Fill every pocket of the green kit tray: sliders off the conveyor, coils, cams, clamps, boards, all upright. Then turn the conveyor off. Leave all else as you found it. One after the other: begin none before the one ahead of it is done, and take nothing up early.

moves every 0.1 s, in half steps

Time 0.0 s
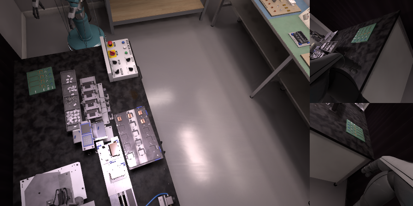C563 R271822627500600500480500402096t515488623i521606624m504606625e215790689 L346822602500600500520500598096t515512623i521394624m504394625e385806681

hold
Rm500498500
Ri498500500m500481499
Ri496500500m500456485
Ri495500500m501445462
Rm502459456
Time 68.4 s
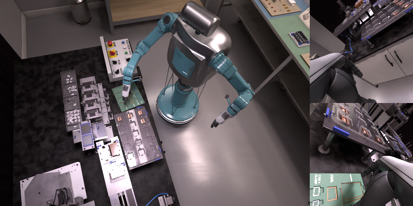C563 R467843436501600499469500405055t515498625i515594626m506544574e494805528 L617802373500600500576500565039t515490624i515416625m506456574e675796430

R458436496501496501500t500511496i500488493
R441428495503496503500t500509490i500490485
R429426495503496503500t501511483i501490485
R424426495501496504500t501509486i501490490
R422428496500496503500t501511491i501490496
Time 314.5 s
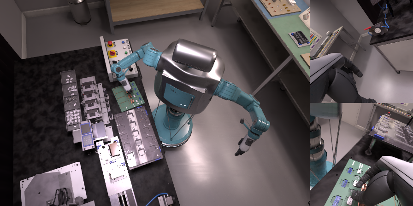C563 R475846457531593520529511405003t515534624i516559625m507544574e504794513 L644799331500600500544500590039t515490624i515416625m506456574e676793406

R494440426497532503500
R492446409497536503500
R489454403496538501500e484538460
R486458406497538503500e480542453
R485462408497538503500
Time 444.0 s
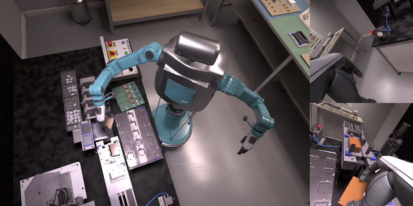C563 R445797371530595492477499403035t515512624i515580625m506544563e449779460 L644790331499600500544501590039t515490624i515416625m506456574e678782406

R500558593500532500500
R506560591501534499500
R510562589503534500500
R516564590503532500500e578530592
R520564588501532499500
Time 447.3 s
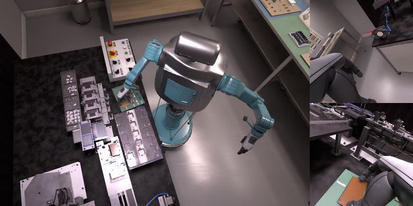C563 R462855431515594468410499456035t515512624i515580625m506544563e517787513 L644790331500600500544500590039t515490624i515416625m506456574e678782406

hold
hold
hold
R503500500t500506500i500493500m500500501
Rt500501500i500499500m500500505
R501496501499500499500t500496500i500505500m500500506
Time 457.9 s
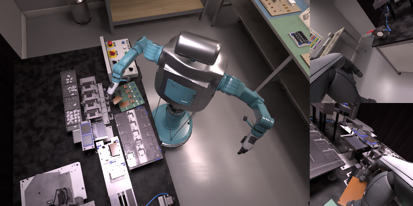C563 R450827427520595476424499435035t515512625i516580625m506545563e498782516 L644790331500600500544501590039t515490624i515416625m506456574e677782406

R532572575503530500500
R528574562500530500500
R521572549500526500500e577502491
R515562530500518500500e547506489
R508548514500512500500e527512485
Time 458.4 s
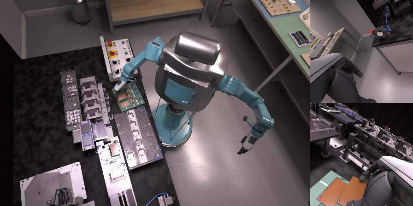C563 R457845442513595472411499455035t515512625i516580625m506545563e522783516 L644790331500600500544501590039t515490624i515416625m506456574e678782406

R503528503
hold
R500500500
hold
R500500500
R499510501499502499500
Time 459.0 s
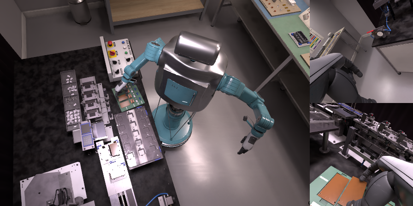C563 R457849442513595472410499457035t515512625i516580625m506545563e523784514 L644790331500600500544500590039t515490624i515416625m506456574e678782406

R499520501497502497500
R499522501496502498500
R499520501
R500516500
R499512499
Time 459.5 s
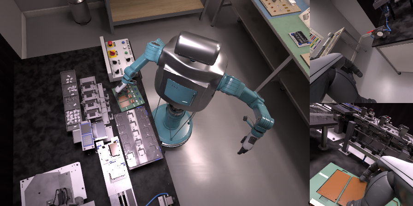C563 R457854442513594470409499458035t515512625i516580625m506545563e523785513 L644790331500600500544500590039t515490624i515416625m506456574e678782406

R499510499
R500510500
hold
R500502500
hold
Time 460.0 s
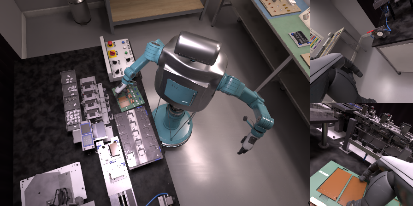C563 R456856442513594470409499458035t515512625i516580625m506545563e522786513 L644790331500600500544500590039t515490624i515416625m506456574e678782406

hold
R500500500499498499500
Rt500505500i500495500m500499502
R500496500t500499500i500502500m500499507
R500490500t500495500i500507500m500500508
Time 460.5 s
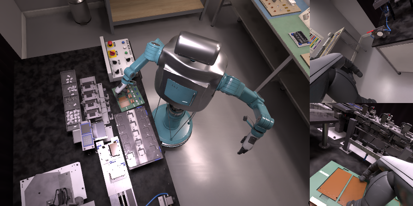C563 R456856442514594469409500457035t515512625i515580625m506544564e521785514 L644790331500600500544500590039t515490624i515416625m506456574e678782406

R500482500t500494500i500508500m500500506
R500474497499498501500t500498500i500502500m500500505
R500464486500492500500i500499500
R498452469500486500500t500501500
R497440445500478500500
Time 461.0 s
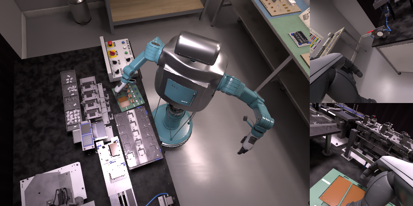C563 R456847439515594470412499453041t515509625i515585625m506544574e519784516 L644790331500600500544500590039t515490624i515416625m506456574e678782406

R497432423500470500500
R497430412500466500500
R497432409500466500500
R499432408500466500500
R499432405501466499500
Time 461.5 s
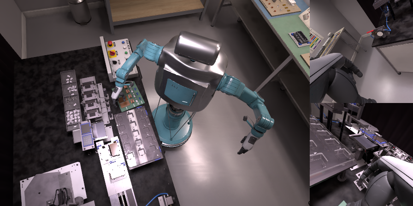C563 R456829417523594476430499429041t515509625i515585626m506544574e494787511 L644790331500600500544500590039t515490624i515416625m506456574e678782406

R497432404500466500500
R497434404500466500500
R499436405500466500500
R499436405500466500500
R497436404499466499500
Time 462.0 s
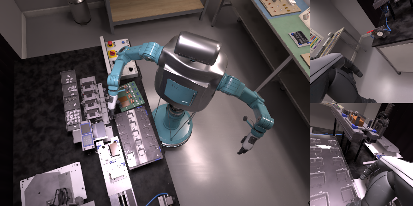C563 R457812391529595486456500410041t515509625i515585625m506544574e463785490 L644790331500600500544500590039t515490624i515416625m506456574e678782406

R497436404499466499500e427480390
R497436404499466501500e446486381
R499436402499466501500e462486374
R499438400499466499500
R499438400497466500500
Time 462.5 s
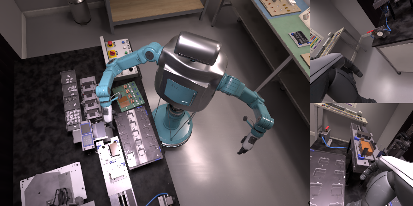C563 R456797369532595495483501402041t515509625i515585625m506544574e449779457 L644790331500600500544500590039t515490624i515416625m506456574e678782406

R499438400499468501500
R500440398499468501500
R500442395499466501500
R499448397499466501500
R499458405499470501500
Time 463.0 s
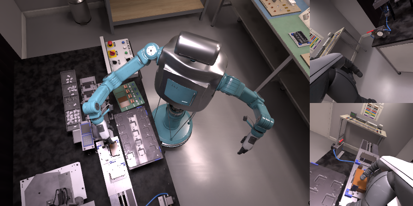C563 R456780339532595506518501402041t515509625i515585625m506544574e451765421 L644790331500600500544500590039t515490624i515416625m506456574e678782406

R500468415499476501500
R501488436499482501500
R499512458497486503500
R496518479
R497510491499498501500
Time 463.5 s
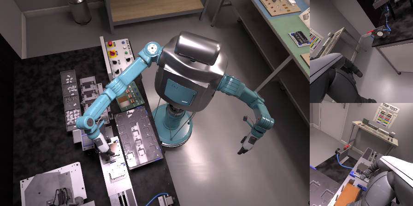C563 R456778324530595511534500406041t515509625i515585625m506544574e460750404 L644790331500600500544500590039t515490624i515416625m506456574e678782406

R499502499
hold
hold
R503514503
R510532505
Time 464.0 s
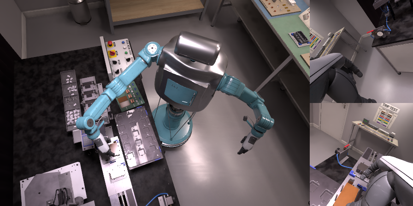C563 R456779324529595511534500406041t515509625i515585625m506544574e460751404 L644790331500600500544500590039t515490624i515416625m506456574e678782406

R510542505
R508540503
R504532502
R503522500
R500512500t500499500
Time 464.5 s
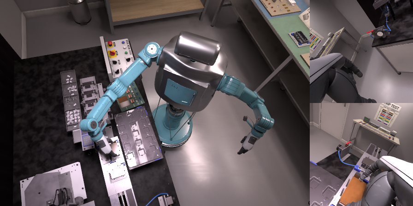C563 R458788325529595511534500406041t515509625i515585625m506544574e460757406 L644790331500600500544500590039t515490624i515416625m506456574e678782406

R500508500t500502500i500496500
R501506499t500507500i500492500m500500497
Rt501507500
Rt501502500i500501500m500500497
Rt501499500i500501500m500500497
Rt500503500i500497500
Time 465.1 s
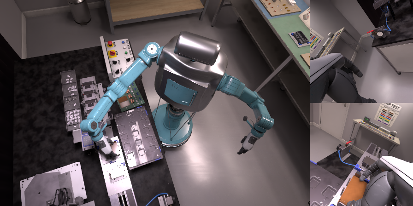C563 R458789325529595511534500406035t515512625i515580626m507544570e460757406 L644790331500600500544500590039t515490624i515416625m506456574e678782406

Rt500507499i500492499m500500497
Rt501508499i501491499m500500497
Rm500500497
Rm500500497
Ri500492499m500500497
hold
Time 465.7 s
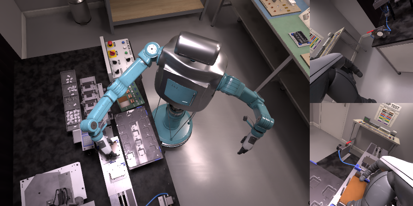C563 R458789325529595511534500406035t515512624i516580625m507544565e460757406 L644790331500600500544500590039t515490624i515416625m506456574e678782406

hold
R500498500
hold
R500496500
R500492500
R500490500
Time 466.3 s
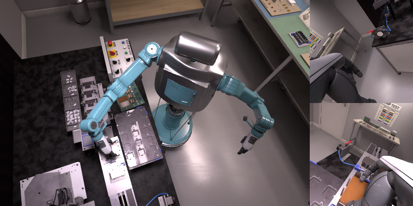C563 R458789325529595511534500406035t515512624i515580625m507544564e460757406 L644790331500600500544500590039t515490624i515416625m506456574e678782406

R500488500
R500486500
R500484500
R500480500
R500476500
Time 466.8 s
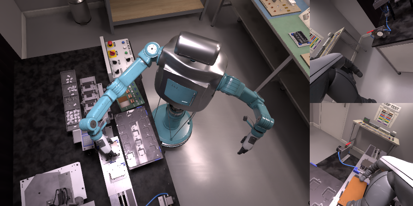C563 R458785325529595511534500406035t515512624i515580625m507544564e460755405 L644790331500600500544500590039t515490624i515416625m506456574e678782406

R500474500
R492474515500506500500
R482474539500514500500
R468488568500522500500
R460506589500528500500
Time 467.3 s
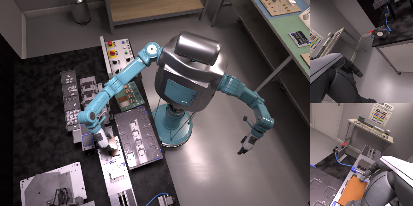C563 R454779333530595507525500403035t515512624i515580625m507544564e454760414 L644790331500600500544500590039t515490624i515416625m506456574e678782406

R457522601501530499500
R460530603501530499500
R464536602501530499500
R468538604500530500500
R471540604500530500500
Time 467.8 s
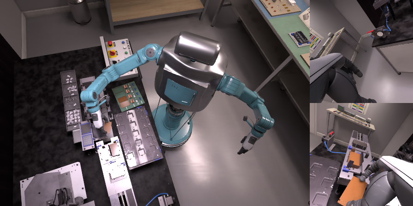C563 R444787360530595499496500400035t515512624i515580625m507544564e446773446 L644790331499600500544501590039t515490624i515416625m506456574e678782406

R477542604501530499500
R483546604501530499500
R487548603501530499500
R493548600501530499500
R497550599501530499500
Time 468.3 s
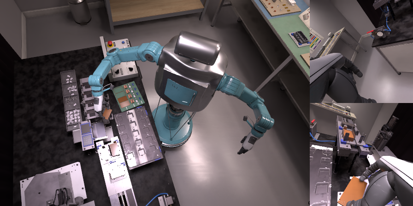C563 R440797384529595491471499404035t515512624i515580625m507544564e450775481 L644790331499600500544501590039t515490624i515416625m506456574e678782406

R501552600501528499500
R505554602501530499500
R508556602503530500500
R512560601503530500500
R517562600503532500500
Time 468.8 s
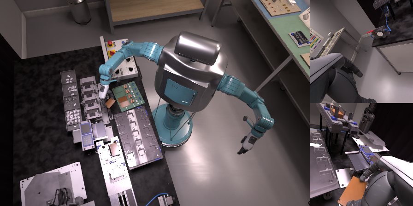C563 R441812413525595482444499417035t515512624i515580625m507544564e475783504 L644790331499600500544501590039t515490624i515416625m506456574e678782406

R521562598501532499500
R524562596501530499500
R525564594503530500500
R527568590503530500500
R528570586500530500500e619498507
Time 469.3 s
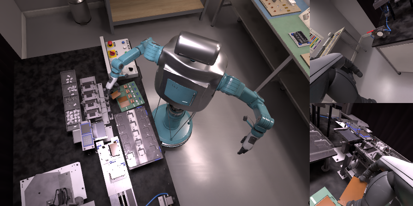C563 R446827436520595476424500435035t515512624i515580625m507544564e507784516 L644790331500600500544501590039t515490624i515416625m506456574e678782406

R529574574500530500500e606500493
R525576564501528499500e585502486
R518568543501522499500e557506482
R511556523500514500500
R504536507500508500500
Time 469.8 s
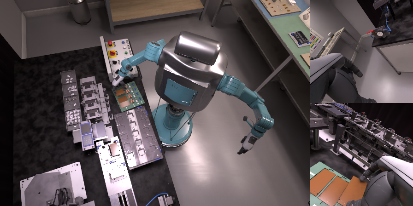C563 R452847453514595472410500456035t515512624i515580625m507544564e527785512 L644790331500600500544501590039t515490624i515416625m506456574e678782406

hold
R500504500
R500500500
hold
R500506500497500500500
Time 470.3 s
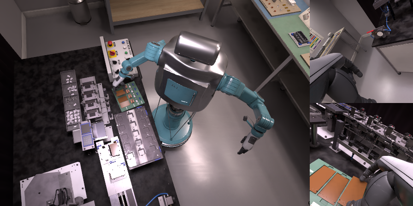C563 R452849453514595472410500457035t515512624i515580625m507544564e527786512 L644790331500600500544500590039t515490624i515416625m506456574e678782406

R499516501493498498500
R498522504492498497500
R498522504493500496500
R499520501
R499514499
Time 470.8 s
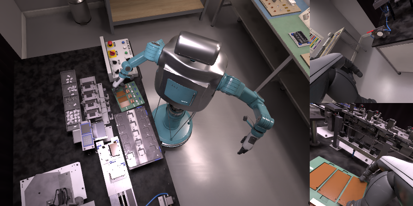C563 R451854453516593467410500457035t515512624i515580625m507544564e524786513 L644790331500600500544500590039t515490624i515416625m506456574e678782406

R500512500
R500510500
R500506500
hold
R500502500
hold
Rm500501499
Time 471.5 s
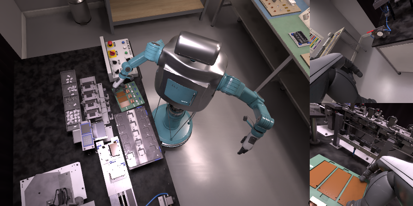C563 R451856453516593467410500457035t516512624i515580625m507544564e524786512 L644790331500600500544500590039t515490624i515416625m506456574e678782406

R500502500497498500500t500507500i501494500m500501500
Rt499501500i500499500m500499505
R500500500t500496500i500506500m500499509
R500496500t499494500i500508500m500501507
R500488500t499493500m500500506
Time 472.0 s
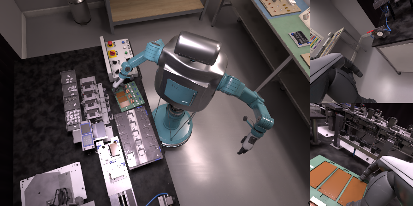C563 R451855453517593466410500456042t515508625i515586626m507545571e523786513 L644790331500600500544500590039t515490624i515416625m506456574e678782406

R500478500t500499500i500501500
R500466494500496500500i500498500
R501452483500490500500t500502500
R500442462500482500500
R501434436500476500500
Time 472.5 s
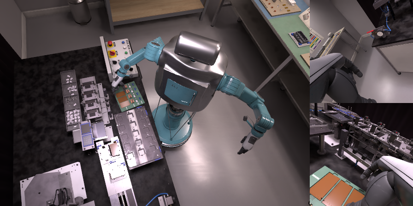C563 R452843447520593468415500448041t515508625i515585626m507544574e521783516 L644790331500600500544500590039t515490624i515416625m506456574e678782406

R500432418500470500500
R501434411501468501500
R501438408501468501500
R502440405500470500500
R502442405500470500500e399520460
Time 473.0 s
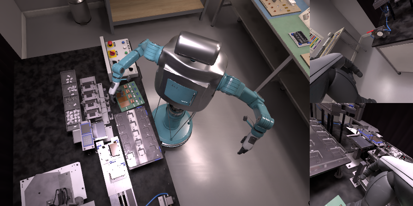C563 R453826423527593476433500426041t515508625i515585626m507544574e500786513 L644790331500600500544500590039t515490624i515416625m506456574e678782406

R502442402500468500500e393516450
R502442402500468500500
R502444402500468500500
R502446402499470501500
R503446401500470503500
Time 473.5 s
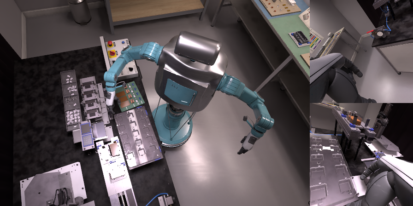C563 R454812398532594485458500409041t515508625i515585626m507544574e471787496 L644790331500600500544500590039t515490624i515416625m506456574e678782406

R503446401499468501500
R502446400499468501500e423478394
R502448400499470501500e440484383
R503448398499470501500e456486377
R503450398499470501500e472484370
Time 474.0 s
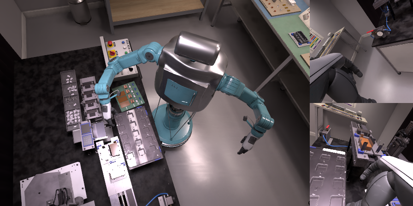C563 R454798371533594496485501401041t515508625i515585626m507544574e451782466 L644790331500600500544500590039t515490624i515416625m506456574e678782406

R503450398499468501500
R505450397499468501500
R505450397499470501500
R505450397499470501500
R503452395497470503500
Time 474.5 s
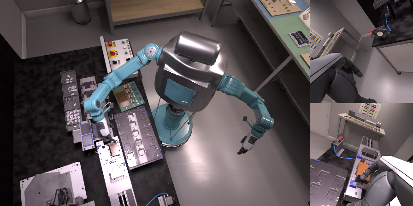C563 R455786347533594505512501401041t515508625i515585626m507544574e450772431 L644790331500600500544500590039t515490624i515416625m506456574e678782406

R503458401497472503500
R504464408499474501500
R502476426499478501500
R502494449497486503500
R500506470497492503500
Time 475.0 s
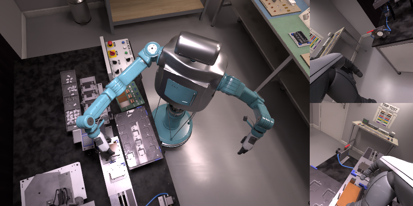C563 R457779325530595511534500406041t515508625i515584626m507544574e459752405 L644790331500600500544500590039t515490624i515416625m506456574e678782406

R499506487499498501500
hold
hold
hold
R504520502
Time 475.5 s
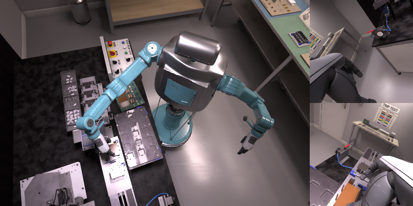C563 R456779324530595511535500406041t515508625i515584626m507544574e460750403 L644790331500600500544500590039t515490624i515416625m506456574e678782406

R510538505
R508544503
R504538502499502501500
R503528500
R501518501
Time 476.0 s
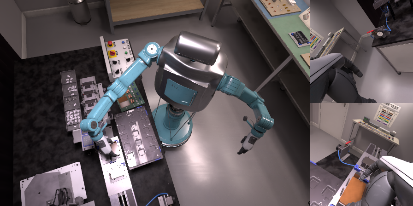C563 R458789325529595510534499406041t515508625i515584626m507544574e460758406 L644790331500600500544500590039t515490624i515416625m506456574e678782406

R501512501
R500508500
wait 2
Rt501501500
Rt501504500i500495500
Rt500504500
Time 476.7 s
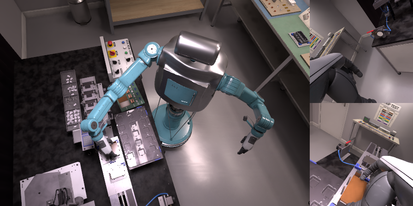C563 R458790325529595510534499406039t515509624i515583626m507544574e460758406 L644790331500600500544500590039t515490624i515416625m506456574e678782406

Rt500504500
Rt500504500i500495500
Ri500495500
Rt501504500i499500500
Rt500504500i500501500
Rt500502500i500497500
Rt501505499i501492499m500500498
